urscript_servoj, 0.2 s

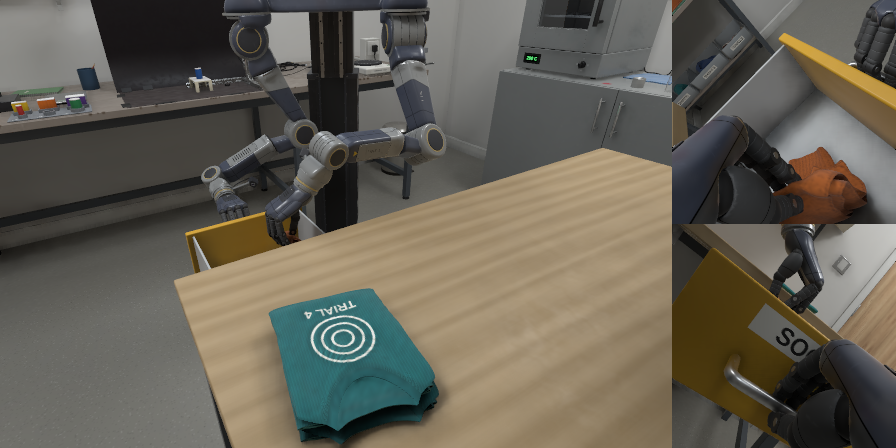R joints 76 -20 -14 85 69 -89 -115, 351 -204 682, 51 35 -79, 65 44 62, 1, tips 15 40 124, 22 55 125, 4 56 125, -12 59 121, -27 57 109. L joints 13 36 -62 79 44 -62 -21, 467 -70 754, -1 0 -100, -41 91 1, 4, tips 14 -32 126, 22 -51 126, 4 -51 127, -13 -48 122, -28 -49 110. Torso joints 538. Base. Camera 1277 136 1255, -87 -9 -49, -9 100 -2
servoj([1.3348, -0.3577, -0.2377, 1.4797, 1.2054, -1.5527, -2.0133]) # right
rq_move(253) # right
set_thumb([0.015, 0.040, 0.124]) # right
set_index([0.022, 0.055, 0.125]) # right
set_middle([0.004, 0.056, 0.125]) # right
set_ring([-0.012, 0.059, 0.121]) # right
set_little([-0.027, 0.057, 0.109]) # right
servoj([0.2223, 0.6324, -1.0734, 1.3708, 0.7708, -1.0827, -0.3594]) # left
rq_move(245) # left
set_thumb([0.014, -0.032, 0.126]) # left
set_index([0.022, -0.051, 0.126]) # left
set_middle([0.004, -0.051, 0.127]) # left
set_ring([-0.013, -0.048, 0.122]) # left
set_little([-0.028, -0.049, 0.110]) # left
set_torso([0.538])
set_base([0.000, 0.000, 0.0000])

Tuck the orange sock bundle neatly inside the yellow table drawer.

servoj([1.3348, -0.3628, -0.2384, 1.4870, 1.2068, -1.5560, -2.0074]) # right
rq_move(255) # right
set_thumb([0.020, 0.058, 0.117]) # right
set_index([0.021, 0.050, 0.123]) # right
set_middle([0.004, 0.054, 0.123]) # right
set_ring([-0.013, 0.055, 0.120]) # right
set_little([-0.027, 0.056, 0.108]) # right
servoj([0.0972, 0.7100, -1.0561, 1.2545, 0.7887, -1.0701, -0.3332]) # left
rq_move(255) # left
set_thumb([0.017, -0.059, 0.117]) # left
set_index([0.020, -0.040, 0.121]) # left
set_middle([0.004, -0.043, 0.123]) # left
set_base([0.000, 0.000, -0.0002])
